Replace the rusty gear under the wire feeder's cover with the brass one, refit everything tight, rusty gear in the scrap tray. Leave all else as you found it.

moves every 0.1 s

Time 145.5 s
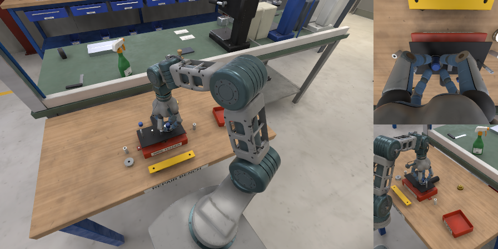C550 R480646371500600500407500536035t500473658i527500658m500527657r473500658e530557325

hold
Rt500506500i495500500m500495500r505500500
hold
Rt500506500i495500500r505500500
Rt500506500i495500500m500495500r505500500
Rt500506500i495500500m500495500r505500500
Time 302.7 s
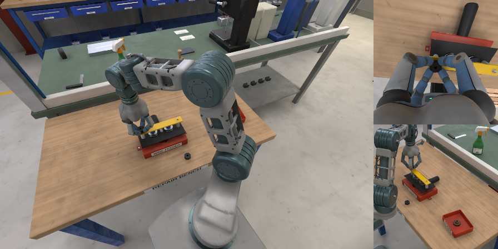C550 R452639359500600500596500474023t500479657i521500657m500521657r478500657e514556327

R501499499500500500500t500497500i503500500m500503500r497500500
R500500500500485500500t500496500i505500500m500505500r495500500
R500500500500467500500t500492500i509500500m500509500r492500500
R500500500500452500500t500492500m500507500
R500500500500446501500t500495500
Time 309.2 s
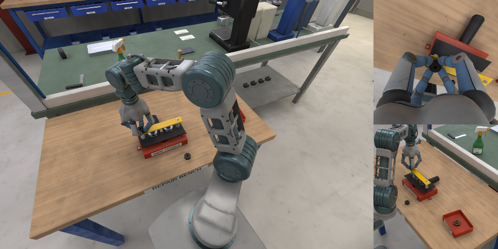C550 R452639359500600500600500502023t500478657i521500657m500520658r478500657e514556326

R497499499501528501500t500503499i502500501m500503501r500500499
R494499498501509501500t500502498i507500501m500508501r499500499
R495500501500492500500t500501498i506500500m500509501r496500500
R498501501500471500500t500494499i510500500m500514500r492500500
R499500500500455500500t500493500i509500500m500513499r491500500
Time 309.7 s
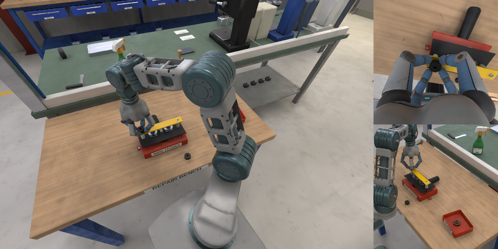C550 R453639359500600500600500494034t500473657i526500657m500526658r473500657e514556327

R500500499500447500500t500496500i506500500m500507499r494500500
R500500500500446500500i502500500m500501500r498500500e501503500
R500500500500445500500t500501500r501500500
R500500500500445500500
R499500500500445500500m500499500
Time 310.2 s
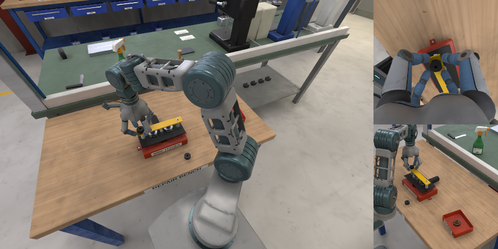C550 R452639359500600500559500581044t500469657i532500657m500532658r468500657e514556327

R500500500500445500500
R501500500500445500500
R500500500500445500500
R499500500500445500500
R500500500500445500500
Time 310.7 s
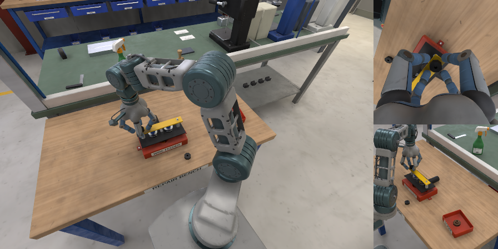C550 R452639359500600500462500593044t500469657i532500657m500532658r469500657e514556327

R500500500500445500500e500504501
R500500500500445499500
R501500500500445499500
R500500500500445500500
R500500500500445500500
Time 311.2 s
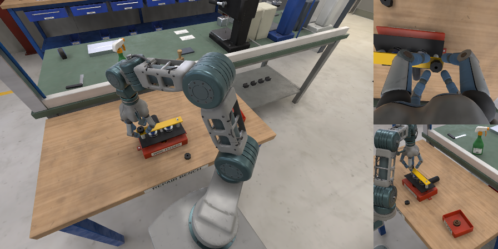C550 R453639359500600500401500517044t500469657i532500657m500532658r469500657e515556327

R500499500500445500500
R499500500500445500500
R500500500500445500500
R500500500500445500500
R500500500500445500500e501504500
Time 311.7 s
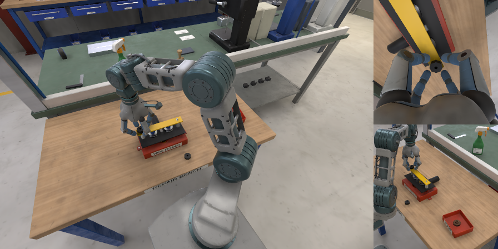C550 R452639359500600500434500425044t500469657i532500657m500532658r469500657e514556327

R500500500500445500500
R501499499500445500500t500504500i495500500m500495500r504500500
R500499500500445500500
R499500500500448500500i495500500m500495500r504500500
R500500500500463501500t500504500i495500500m500495500r504500500
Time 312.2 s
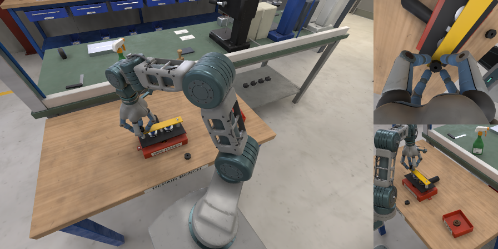C550 R453639359500600500519500402037t500472657i528500657m500528658r472500657e514556327

R500500500500481501500i495500500m500495500r504500500
R501500500500493500500t500504500i495500500m500495500r504500500
Rt500504500i495500500m500495500r504500500
Rt500504500i495500500m500497500r504500500
Rt500504498i492500496m500491496r507500497
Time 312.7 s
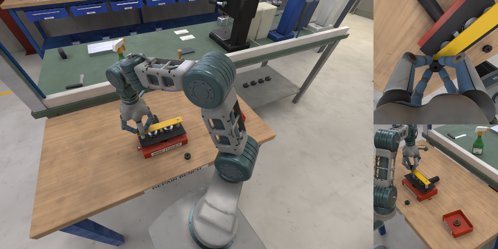C550 R453639359500600500544500410027t500477657i522500658m500523658r476500658e514556327

R500501500500501500500t500515492i475500485m500474485r525500486
R500501500500508500500t500526484i461500471m500460471r539500472
R500500500500518500500t500528482i457500467m500456466r543500468
R500499500501533500500i458500468m500457467
R500499500501548500500
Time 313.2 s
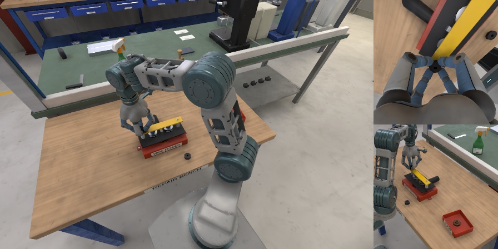C550 R452639359500600500513500401023t500479656i520500657m500520657r478500656e514556326

R500499500500556500500
R499499500500561500500e501502500
R498500504501564501500t500531481i463500471m500463471r545500467
R500500505500564500500
R500500503500564500500
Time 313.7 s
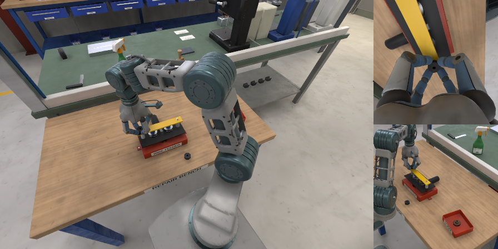C550 R452639358500600500427500432023t500474657i517500656m500516655r477500657e515556327

R500500504500566500500
R503499508500566500500i466499475m499469476r545499467
R506499508499567500500i468498476m499471478r545498467
R511500504498567499500t500539479i463500470m500470474r539500469e504502502
R513500501499567500500e506502500
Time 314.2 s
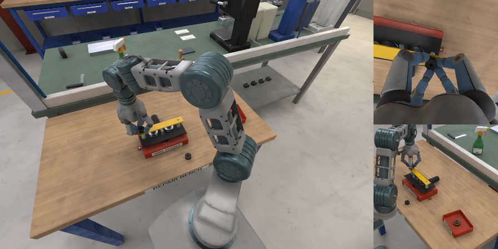C550 R450639359499600501404499527023t500466659i515500655m500508651r483500655e514556326

R513500501499567500500
R514500497498565499500t500542478i465500472m500474478r534500472
R514499492498564500500
R511499487499564500500r525500476
R504499484500563501500i460500469m500477481
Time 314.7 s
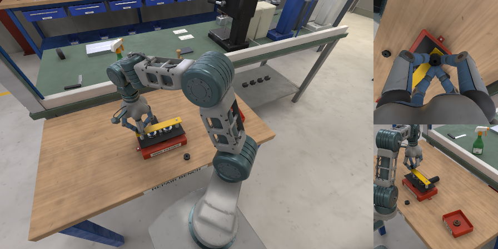C550 R453639361500600500466500594017t500470658i526500658m500505649r492500651e513556327

R496501485500561500500i452500465m500476480
R489501489500559500500
R488502493499559500500e495504501
R487502497500560501500t500528482i445500463m500470477r522500482e495506502
R486502502500561501500t500523484i442500462r518500486
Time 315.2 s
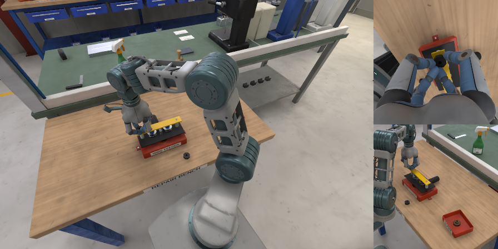C550 R454639358501600501562499579007t500486654i538500660m500512652r498500645e514556326

R486501507499562501500
R487501511499562502500
R487500514500563502500t500516487i437500460m500468475r514500489
R490499517500562502500t500515488i439500463m500469475r513500490
R499501518499547500500t500505495i448500472m500478484r505500497
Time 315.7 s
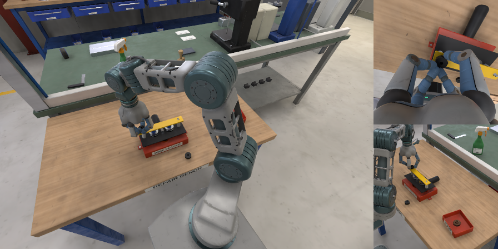C550 R452639356500600500599500486004t500490650i540500661m500513654r499500644e515555327

R503501517500527500500t500491503i471500489m500499497r486500508
R504501518500509500500t500480507i489500496m500517504r471500513
R504501519500494500500t500477507i491500496m500518504r469500513
R503501519500475500500t500474508i489500495
R501502519501459501500t500472508i487500495m500508502
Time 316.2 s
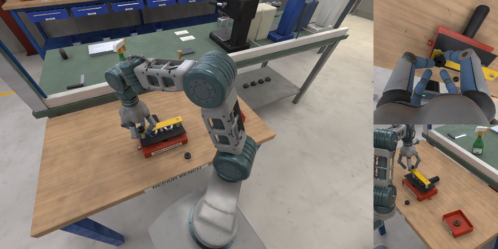C550 R453639357501600498600499506028t500482652i538500660m500529657r472500656e514555327

R498502517501451502500t500471509i487500495
R494503514501448501500t500473508i487500495
R490503510502446501500t500475506i489500495e495505502
R496502500501444499500t500500501i499500500e497505500
R501498497501445500500t500512498i504500502
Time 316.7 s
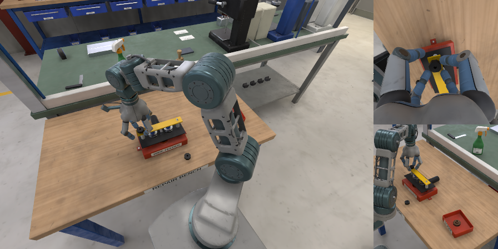C550 R452639359500600500549500587056t500456660i526500655m500531657r469500657e514557327

R499500499500445500500t500515497i505500503
R498501500500445500500i504500502
R501500500500445500500t500504499
R502499501500445500500
R501500501500445500500
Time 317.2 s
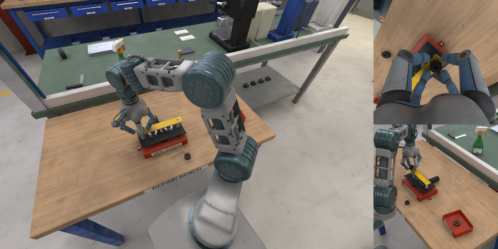C550 R452639359500600500461500592044t500468658i531500657m500531657r469500657e514556327

R500500500500445500500
R501500500500444500500
R500500500500444499500e500504500
R500500500500445499500
R500500500500445500500
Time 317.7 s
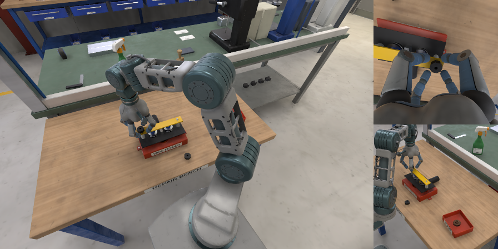C550 R452639359500600500400500505043t500468658i531500657m500531657r469500657e514557327

R499500500500444500500
R500500500500444500500
R500500500500445500500
R500500500500445500500
R500500500500448500500
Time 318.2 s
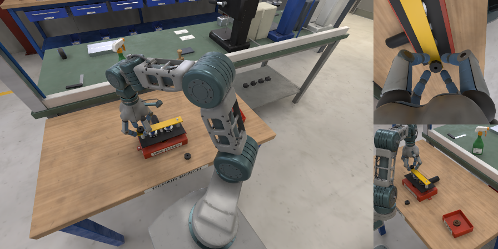C550 R452639359500600500444500417043t500468658i531500657m500531657r469500657e514556327

R500500500500463500500
R500500500500481500500
R500500500500493500500
hold
hold
Rt500505500i495500500m500495500r504500500
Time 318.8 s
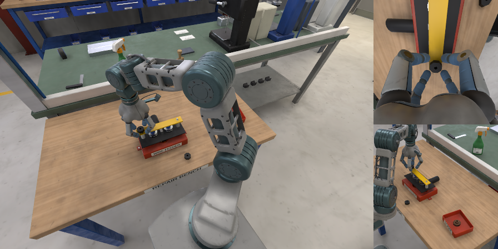C550 R452639359500600500468500405043t500468658i531500657m500531657r469500657e514556327

hold
Rt500505500i495500500m500495500r504500500
Rt500505500i495500500m500495500r504500500
Rt500505500i495500500m500495500r504500500
Rt500505500i495500500m500495500r504500500
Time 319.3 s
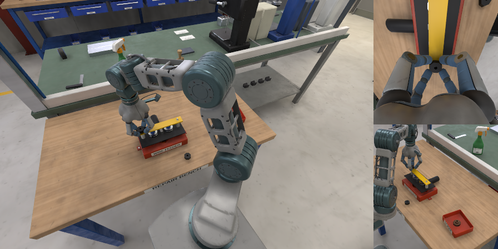C550 R452639359500600500467500405029t500476658i524500657m500524658r474500657e514556327

Rt500505500i495500500m500495500r504500500
Rt500501500i499500500m500500499r504500501
Rt500502499i498500499m500498499r501500500
Rt500513493i481500490m500480490r517500491
Rt500524486i466500478m500465478r532500479
Ri466500478m500465478r532500479
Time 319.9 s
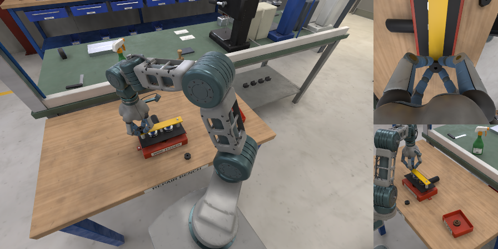C550 R452639359500600500467500406023t500480657i521500657m500521657r479500657e514556327

Rt500524486i465500477m500464477r533500479
Rt500526484i462500473m500461473r536500475
Rt500529482i458500469m500457469r540500471
Rt500530481i457500467m500456467r541500469
hold
R500499500501501500500
R500499500501507500500
R500499500500517500500
R500499500500532500500
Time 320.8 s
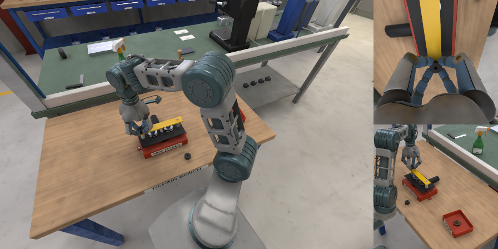C550 R452639359500600500452500412022t500480657i520500657m500521657r479500656e514556327

R500499500500547500500e501502500
R500499500500555500500
R500499500500560500500
R496499502501562500500t500527483i461500470m500455466r548500464
R497500504501560500500t500528482i464500472r549500463
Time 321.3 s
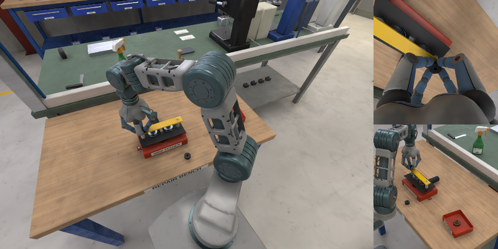C550 R453639358500600499402500482022t500481656i518500656m500522657r477500657e514556326

R498500502501545500500i461500470m500455466r545500466
R499500502500529500500
R498500505500518500500t500527483i464501472m499455465r550500461
Rt500524485i466501473m499454465
Ri466501473m499453464r550501460
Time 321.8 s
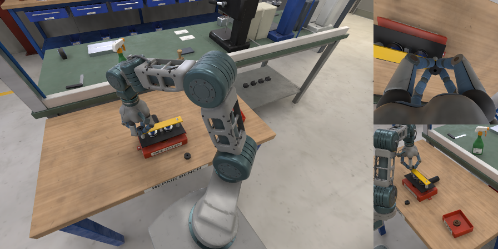C550 R453639358500600500400500509020t500484655i514500655m500523658r473500658e514555327

Ri466501473m498453464r551501460
Rt500518490i473501482m498462476r541501473
Rt500506497i490500495m499486494r516500493
Rt500499500i501500500m500501500r499500500
Rt500497500i503500500m500503500r497500500
Rt500495500i506500500m500504500r496500500
Rt500487501i515500501m500508499r493500499
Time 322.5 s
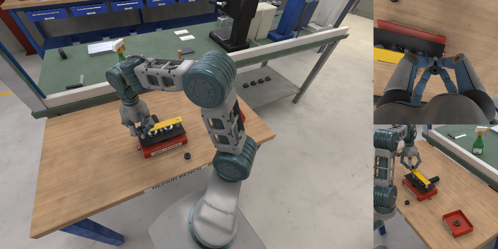C550 R453639358500600500401500514027t500481655i518500656m500526658r470500658e514555327

Rt500486502i517500501m500508499r495500499
Rt500490502i515500501m500505499r500500499
Rt500497501i507500501m500501500
Ri500500501m500499500r503500500
Ri497500500m500498500
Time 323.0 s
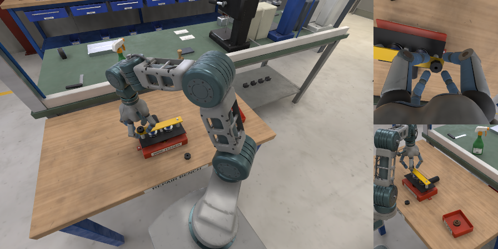C550 R452639359500600500401500516046t500468657i535500657m500533657r467500657e514556327

Ri497500500
hold
R500498500
R500489500
R502480500500499500500t500499500m500501500r499500500
R510481497500493500500i501500500
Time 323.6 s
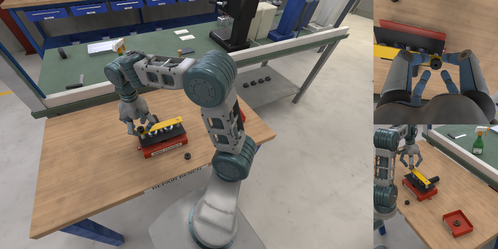C550 R453635359500600500401500516044t500469657i532500657m500531657r468500658e515555326

R521487493500486500500
R536493489500483500500
R547496485500483500500
R553498483500483500500
R553499483500483500500
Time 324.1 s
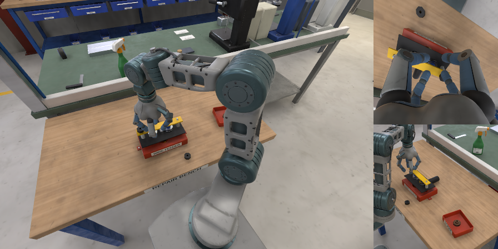C550 R472631353499600501401499487046t500468657i533500658m500532657r468500658e534551317

R552499484499483499500
R549500485499482499500
R539502487500482499500
R529505490500483499500
R521511494499483499500
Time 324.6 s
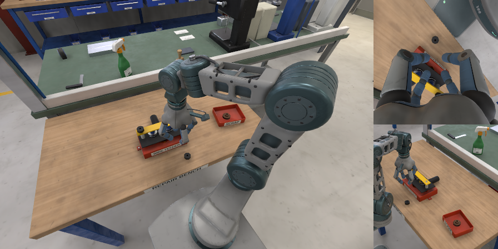C550 R495632346499600501410500456046t500468657i533500658m500532657r467500658e553549305

R517519495499483499500
R514527496500483500500
R511533496500483500500
R508540498500483500500
R505544499500483500500
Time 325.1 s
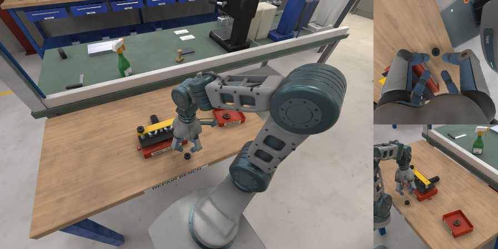C550 R502647344500600500429500430046t500468657i533500658m500532657r467500658e553549305

R502540499500483500500
R501531499501484500500
R501517500501490500500
R500505500
hold
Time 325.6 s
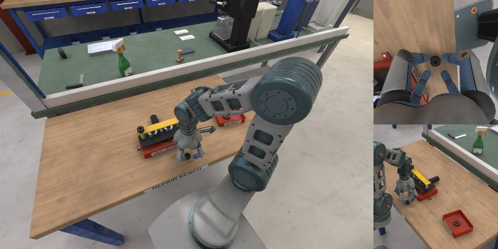C550 R503661343500600500446500416046t500468657i533500658m500532657r467500658e547550309

hold
hold
R500505500500506500500
R499511500500512500500
R499513501500513500500e491504504
R499512501500512500500
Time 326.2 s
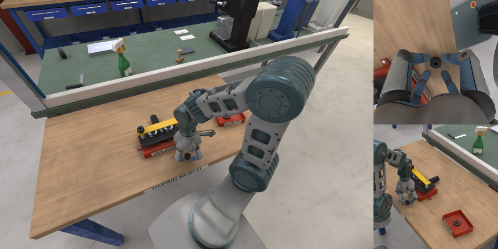C550 R503664343500600500437500423046t500468657i533500658m500532657r467500658e544550311

R501511499
R499509500500502500500
R500505500
hold
R500500500
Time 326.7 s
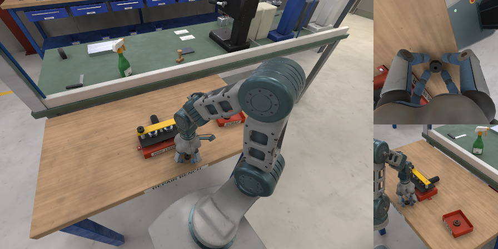C550 R503668344500600500430500428046t500468657i533500658m500532657r467500658e542551312

Rt500504500i495500500m500496500r505500500
hold
Rt500504500i495500500m500496500r505500500
Rt500504500i495500500m500496500r505500500
Rt500504500i495500500m500496500r505500500
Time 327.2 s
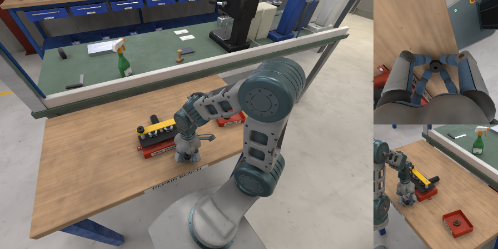C550 R503668344500600500430500428035t500473657i527500658m500527657r474500658e542551312

Rt500504500i495500500m500496500r505500500
Rt500504500i495500500m500496500r505500500
Rt500504500i495500500m500496500r505500500
Rt500504500i499500500m500496500r501500500
Rt500499500m500495500
Rt500508496i485500493m500487494r515500493
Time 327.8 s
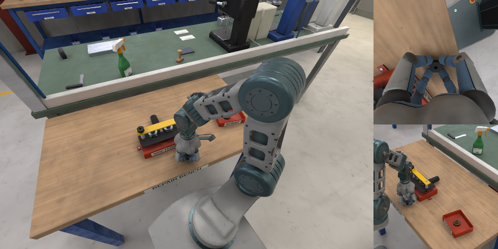C550 R503668344500600500430500428027t500477658i523500658m500522658r477500658e542551312

Rt500517491i472500484m500475486r529500484
Rt500525486i463500476m500466477r537500476
Rt500523487
hold
hold
R500489500
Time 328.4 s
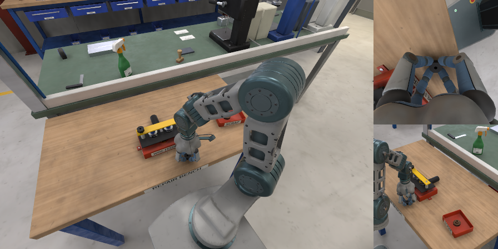C550 R503668343501600500430500428023t500479656i521500657m500521657r479500657e542551312

R500477500500499500500
R500462501500490500500
R499452502500479500500
R499447503500474500500
R498448505499474500500
